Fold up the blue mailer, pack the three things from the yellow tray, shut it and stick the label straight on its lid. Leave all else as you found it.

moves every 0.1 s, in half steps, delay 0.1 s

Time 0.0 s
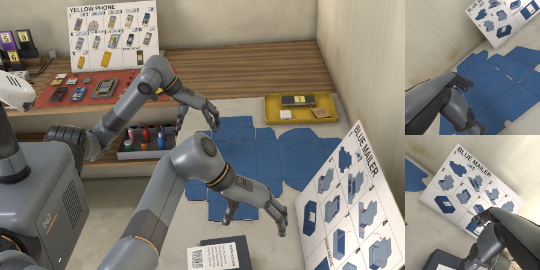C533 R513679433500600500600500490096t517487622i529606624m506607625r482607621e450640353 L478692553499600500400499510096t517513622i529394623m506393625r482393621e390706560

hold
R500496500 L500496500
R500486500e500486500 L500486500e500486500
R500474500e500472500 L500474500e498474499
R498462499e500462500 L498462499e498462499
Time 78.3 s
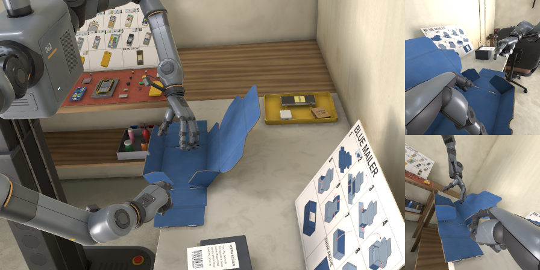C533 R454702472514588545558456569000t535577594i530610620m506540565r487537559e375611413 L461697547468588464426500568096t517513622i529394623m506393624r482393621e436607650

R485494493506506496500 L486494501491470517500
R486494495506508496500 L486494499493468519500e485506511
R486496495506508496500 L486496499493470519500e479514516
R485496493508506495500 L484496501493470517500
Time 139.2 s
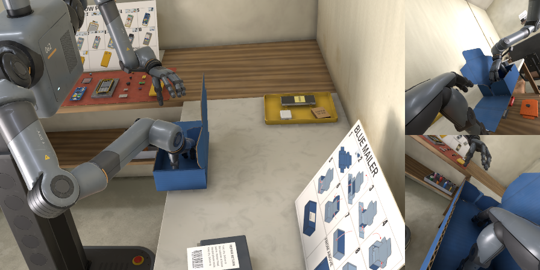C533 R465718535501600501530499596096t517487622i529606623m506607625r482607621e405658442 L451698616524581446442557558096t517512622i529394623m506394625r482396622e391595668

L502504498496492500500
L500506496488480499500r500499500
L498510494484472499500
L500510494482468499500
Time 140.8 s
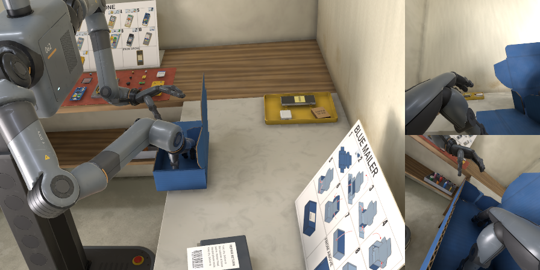C533 R465718535501600501530499596096t517487622i529606623m506607625r482607621e405658442 L451707611572551452433569473096t517513622i529394623m506393625r482393621e385622668

L504554506488490479500
L522526500493496490500
L540506499
L544500499
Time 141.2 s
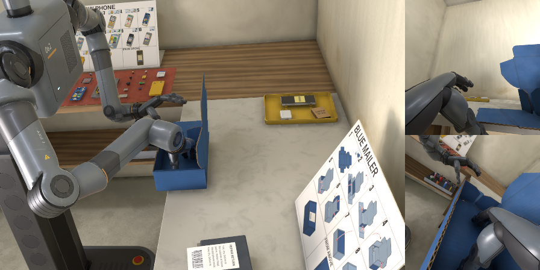C533 R465718535501600501530499596096t517487622i529606623m506607625r482607621e405658442 L454715612580538454443574463096t517513622i529394623m506393625r482393621e383638662

L534500499
L516500499
hold
hold
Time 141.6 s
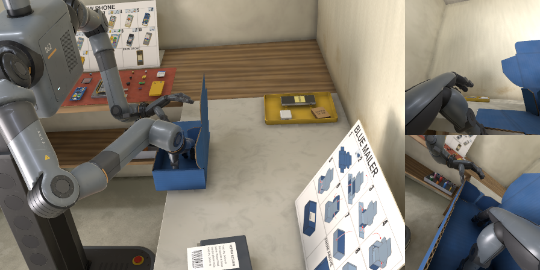C533 R465718535501600501530499596096t517487622i529606623m506607625r482607621e405658442 L460715612580539454443574463096t517513622i529394623m506393625r482393621e385639662

L502482504492504499500
L504466506482506497500e509478509
L505460508478506498500e511472511
L507462508476508498500
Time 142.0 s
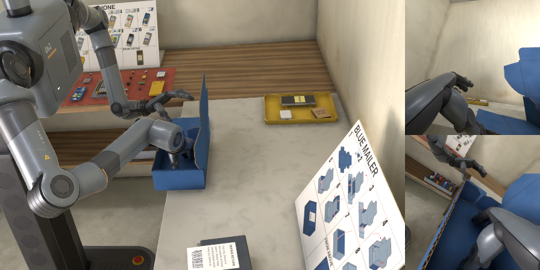C533 R465718535501600501530499596096t517487622i529606623m506607625r482607621e405658442 L460709613579533447443570458096t517513622i529394623m506393625r482393621e386635664

L512470501474512504500
L518480497473516510500
L522484494473518512500
L521484492473518512500t501499501
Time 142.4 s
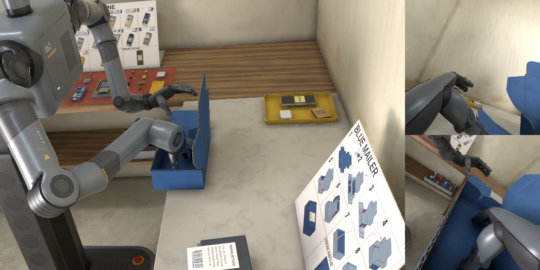C533 R465718535501600501530499596096t517487622i529606623m506607625r482607621e405658442 L463704612572526435435559452096t516514621i529394623m506393625r482393621e388632665

L521484492473518514500
L523486492475520516500t502498501
L527488482483520519500
L530488474492522525500
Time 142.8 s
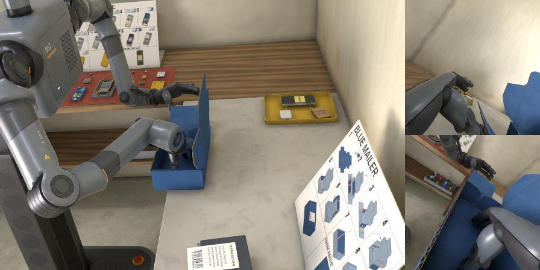C533 R465718535501600501530499596096t517487622i529606623m506607625r482607621e405658442 L468700609557520420421540454096t517513622i529394623m506393625r482393621e392627666

L532488470496522526500
L532488470498522526500
L532488470498524528500
Rm500499500 L530488468498524528500t502498501
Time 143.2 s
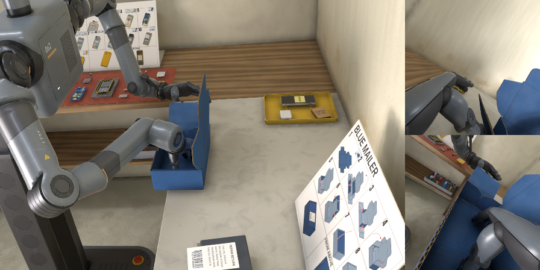C533 R465718535501600501530499596096t517487622i529606623m506607625r482607621e405658442 L473698603541527413409524465096t517513622i529394623m506393625r482393621e395621667

L521488464496524524500
L511488459496526522500
L505488456498528522500
Rm500500501 L501488456498528522500
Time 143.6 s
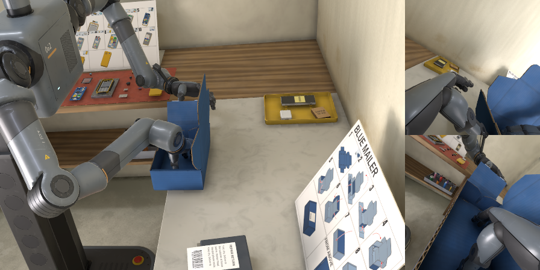C533 R465718535501600501530499595096t517487622i529606623m506606624r482607621e405658442 L476696594517530406402506483096t517512622i529394623m506393625r482393621e399616667

L501488456498526522500t501500500
L501488456498522522500
L503488456495502518500
L501490456493480515500t500501500
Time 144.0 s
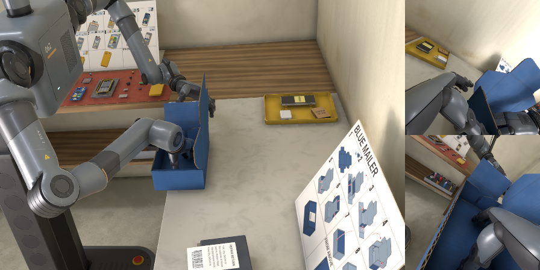C533 R465718535501600501530499596096t517487622i529606623m506607624r482607621e405658442 L476693585497529404401489500096t517512622i529394623m506393625r482393621e403615666

L493494456493470509500
L485500463492470501500
L482508471493470492500
L482516479497470484500e495542492
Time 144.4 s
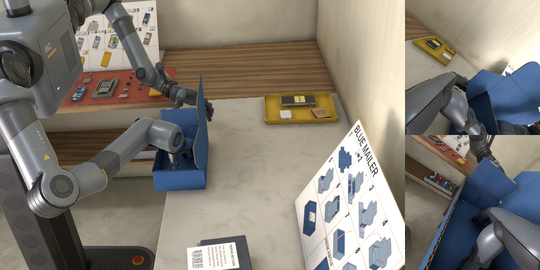C533 R465717535501600501530499596096t517487622i529606623m506606625r482607621e405658442 L475692576516523404403485480096t517513622i529393623m506393625r482393621e400619667

L481524483498474476500e493558486
Rm500501500 L479530484498480472500
Rm500502500 L483534487494488472500t498500500i500503501
L487536489490492475500t496500500
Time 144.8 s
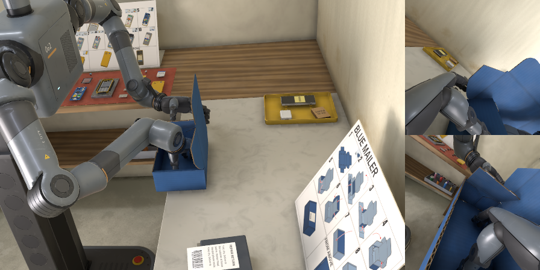C533 R465717535501600501529499596096t517487622i529606623m506605625r482607621e405658442 L472696573535515408406501465096t521513622i529391622m506393625r482393621e398630664

Rm500502500 L489532493493484483500t495500500i500504502
Rm500502501 L492526497495474492500t494500500
Rm500503501 L492518505498466500500t494500500i499505502
L493510513500464506500t494500499
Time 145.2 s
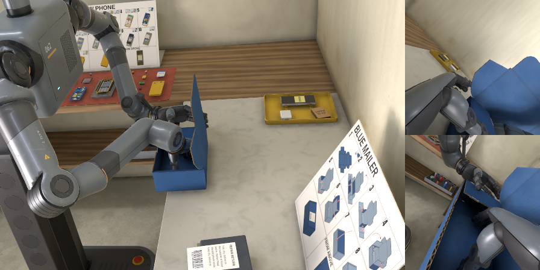C533 R465717535501600501529499596096t517487622i529606623m506606625r482607621e405658442 L470702572548507413412507452096t520513622i529394623m506393625r482393621e395642659

Rm500503500 L493508517501464508500t493500500
L495510516501468508500i500499500
L497510512500480506500i500498499
L501508508502492502500t494499500
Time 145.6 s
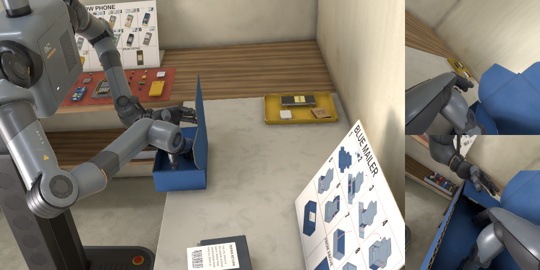C533 R465717535501600501529498596096t517487622i529606623m506607625r482607621e404658442 L469702575567510426426501433096t518514622i529396624m506393625r482393621e389647657

Rm500503499
Lt493498500
R500504498498504502500t500503501i500497501m500499500r500497500
R495496484498516502500t500508502i499492501m500492500r501491500 Lt493497501
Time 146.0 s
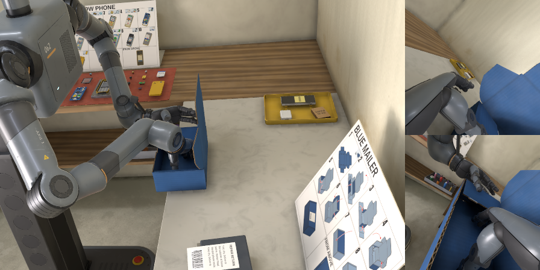C533 R464718535501600501530499595096t517487622i529606623m506607624r482607621e404658442 L469703576568510427427500432096t518514621i529398625m506393625r482393621e389647657

R492480471498526502500t500511502i499489501m500488500r501489499
R492446475498522500500t500511501i499488500m500488500r501490499 Lt494496501
R497418488498510500500t500512500i499488500m500488500r501489500 Lt494495501
R502404498t500510500i500495500m500489500r501494500
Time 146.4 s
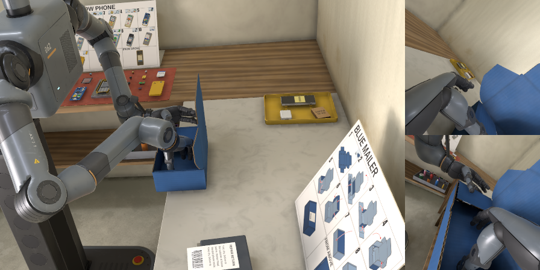C533 R463710531500600501543499590076t517500624i528592625m506594625r483594621e399658439 L469703576568510427427500432096t517513622i529398625m506393625r482393621e389647657

R502408506500498500500t500503500i500495500m500495500r500495500 L502506504
R504440524501488492500t500504500m500496500r500495500
R507478544503476482500t500511500i500493500m500497500
R510494553504472478500t499500500i500499500m500498500r500498500
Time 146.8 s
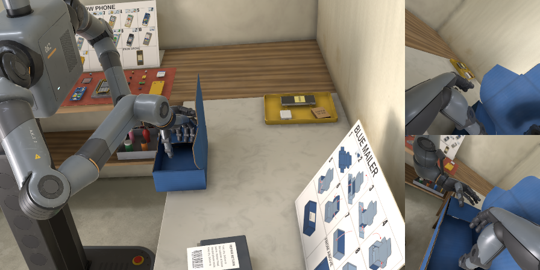C533 R463694534505600501538497592061t517508624i527585625m506586625r484586621e403653437 L469703576568510427427500432096t516513622i529398625m506393625r482393621e389647657

R510498555504470478500t500502500i500498500m500498500
R510498555504470478500t500497499i500502500m500501500
R510498555504472478500m500501500 Lt495497500
R508498554504472478500m500501500
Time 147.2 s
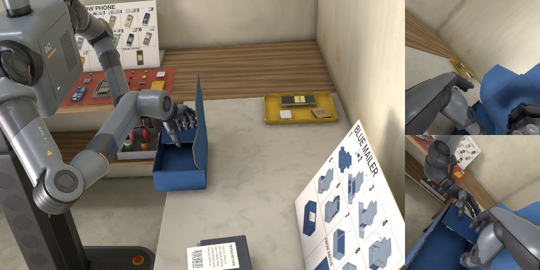C533 R466693546521598507516490598057t517510624i527584625m506585625r484585621e409654442 L469703576568510427427500432096t516513622i529398625m506393625r482393621e389647657

R508500556502474480500t500499500 Lt495499500
R509512569487488489500 Lt495500499
R506524580476502496500 Lt495502499
R502534554482506499500 Lt495503498
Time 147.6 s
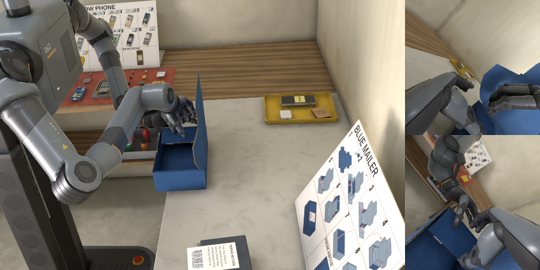C533 R468695562531595502502497600059t517509623i527584625m506585625r484585621e419657456 L469703576568510427427500432096t516514621i529398625m506393625r482393621e389647657

R499540518 Lt495503498
R500544496
R499540490500500500500
R500526494 Lt496500499
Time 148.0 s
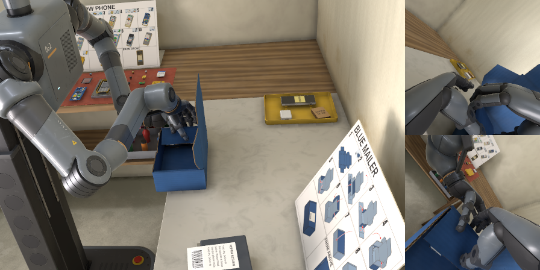C533 R468703564531595499503500600059t517509623i527584625m506585625r484585621e419659459 L469703576568510427427500432096t516516620i529398625m506393625r482393621e389647657

hold
hold
Lt497500500
R502502500t501504500i500497500m500497500r500497500 Lt497499500
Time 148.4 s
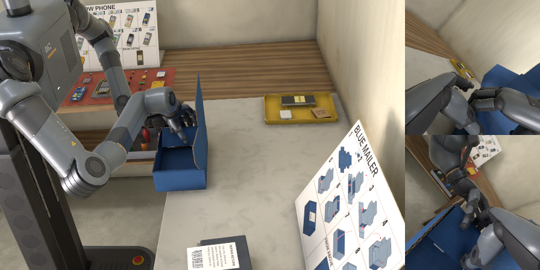C533 R468705563531595499503500600059t516508623i527584625m506585625r484585621e418660459 L469703576568510427427500432096t516517619i529398625m506393625r482393621e389647657

R502506502502500500500t501509500i499492500m500492500r501492500
R502510504504498500500t500512500i499488500m500488500r501488500
R502514504506498500500t501513499i500495499m500498499r500498500 Lt497500500
R502516500t502523496i499491498m500497498r500496499
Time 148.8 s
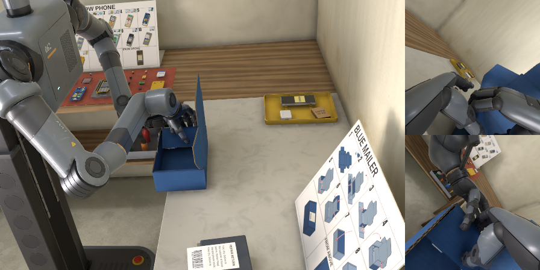C533 R468706564531595501502498600046t516515624i526577625m506578625r485578621e418660459 L469703576568510427427501432096t516517619i529398625m506393625r482393621e389647657

R502516500504500500500t503531492i499487497m500496498
R500514504506498500500t502522495r500495499
R500516504t502519494i498479495m500487498
R500516502504498502500i498480495m500487498r500497500 Lt497500499
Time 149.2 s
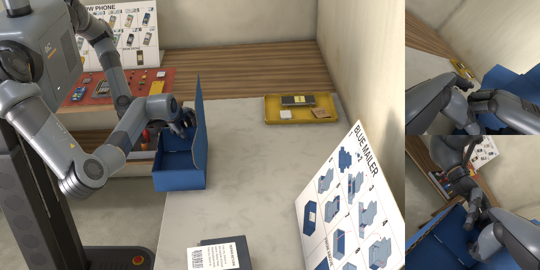C533 R468708565532595505501495600020t517536620i526572623m506574623r485575620e416661459 L469703576568510427427501432096t516517619i529398625m506393625r482393621e389647657

R502516500510496501500t501510497i498481495m500491499r500497500 L498498502
R502516496514496501500t500504500i499491499m500497501r500499501 L498492502
R504520496516494501500t500499501i500496500m500500501 L500488500t498500500
R506522496516494501500t500495502i500498500m500501500 L500486500t501499501
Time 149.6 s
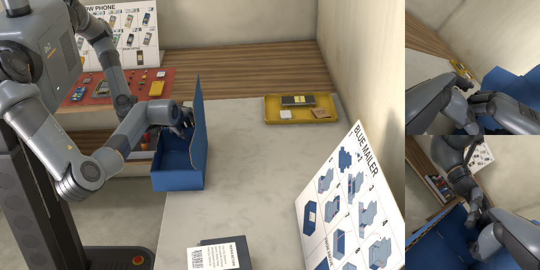C533 R468709566531594514499486599013t517537620i525567623m506567623r485572621e415661458 L469701576568511427427501432096t514517618i529398625m506393625r482393621e389647657

R506520498516494501500t500494502i500499500m500501500r500499500 L500486500t503497503
R504516498516494501500t501499501i500495499 L500486500500498500500t503496503
R502508500510496499500t502512497i499490498m500496499r500497500 L500490498
R500504502t503525491i499484495m500493498r500496499
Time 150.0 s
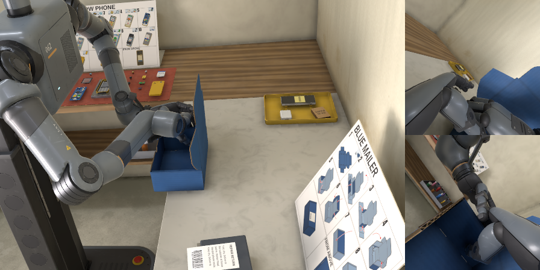C533 R469712566530592526495474597021t516530622i525567624m506569624r485571621e415660454 L469698576569511428427501431096t516513622i529398625m506393625r482393621e388646658

R500504504t503526490i499483495m500492498r500496499
Rt504527490i499481494m500490498r500496499
R502504504i498481494m500490497
Ri499481494m500490497r500497500
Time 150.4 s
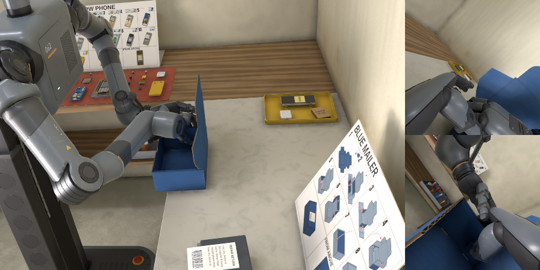C533 R469712567531592526495474596010t515537621i525563623m506564623r486567620e415660455 L469698576569510428427502431096t517513622i529398625m506393625r482393621e388645658

R500502502t504523490i499482494m500491497r500498500
R500500502t504519492i499484494m500492498r500498500
R500500504i499483494r500497500
Rt504521491m500492497
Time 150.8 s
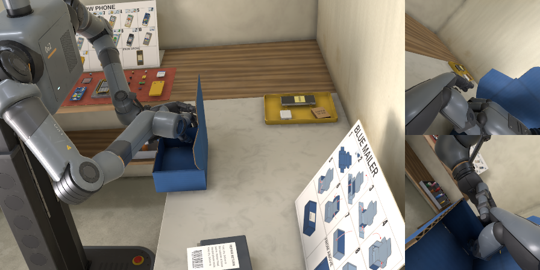C533 R469712567531592526495474596004t516540621i525560623m506561623r486564620e415660455 L469698575569510428427502431096t517513622i529398625m506393625r482393621e388646658

R500502504t504522490i499483493m500491497r500498500
R500502504
R500502504t504523490r500497500
hold
hold
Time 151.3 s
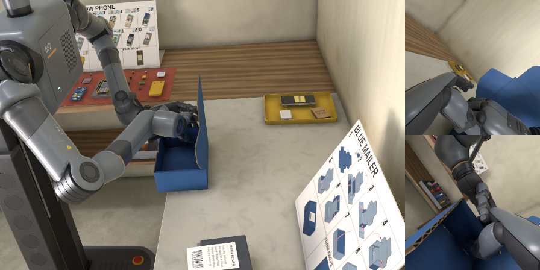C533 R469712568531591526494474596003t515539621i525559623m506560623r486562620e415660456 L469698575569510428427502431096t517513622i529398625m506393625r482393621e388646658

Rt504521491i499487495m500493497r500497499 L498516500
Rt503514495i499491497m500495498r500498499 L494530500
Rt503510497i500493498m500496498 L494530502e503512492
Rt502507499i500495499r500499500 L498522502
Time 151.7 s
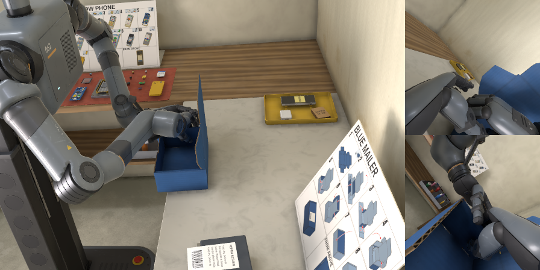C533 R469712568531591526494474596004t515538621i525559623m506560623r486562620e415660456 L468702575569510428427502431096t518513622i529398625m506393625r482393621e388647657

Rt502505499i500496499m500497499 L500520502
Rt502504499m500498499r500500501 L500520502t495500500
L500522502t492500500
Rt501503499i500497499r500499500 L498522502t491500500
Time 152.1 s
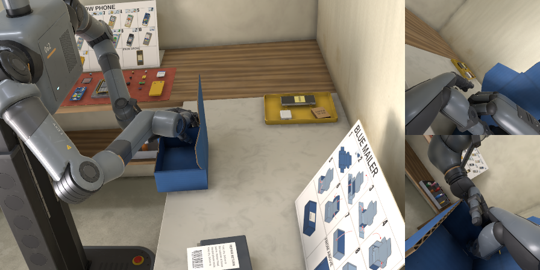C533 R469712568531591526494474596006t516537622i525559624m506560623r486562621e415660456 L468704575568510428427500431096t526514622i529398625m506393625r482393621e389649656

Rt501504499r500498499
Rm500498500 L498516502504500498500t487500500
L500514502t485499500
Rt501504499i500498500 Lt483499500
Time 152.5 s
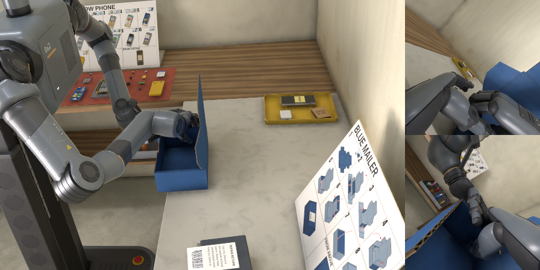C533 R469712568531591526494474596006t516536623i525559624m506560623r486561621e415660456 L468705575568510428427499431096t528513622i529397625m506393625r482393621e389649656

Lt481499499
Lt480499499
Ri500497499 Lt479500498
Rr500499500 Lt479500498
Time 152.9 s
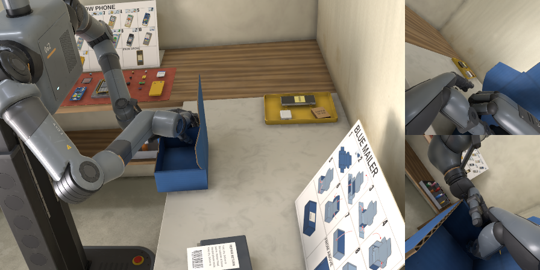C533 R469712568531591526494474596006t516536623i525559624m506560624r486561621e415660456 L468705575568510427427499431096t526513622i529397625m506393625r482393621e389649656

Rr500500501 Lt479499498
Lt479497499
Rr500499500 Lt479497499
Rr500498499 Lt479497499
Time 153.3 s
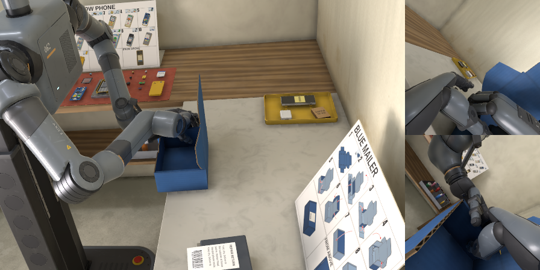C533 R469712568531591526494474596006t516536623i525559624m506560624r486561622e415660456 L468705575568510427427498431096t524514622i529397625m506393625r482393621e389649656

L496504504t479498498
L492476505t479498498
L489456515510498497500t482498498
L486448533512498503500
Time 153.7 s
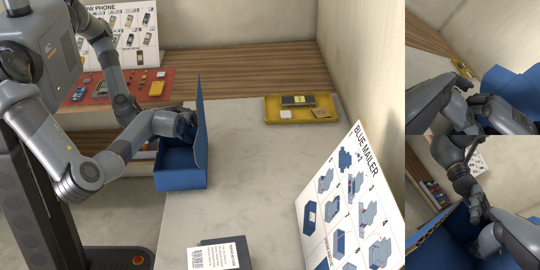C533 R469712568531592526494474596006t516536623i525559624m506559624r486560621e415660456 L467701576568512428427499431096t508512621i529397625m506393625r482393621e388647657

L484448553517498511500t503501501
L481454572523498516500t512502502
L483464565523500516500t513502502
L489478541517502511500
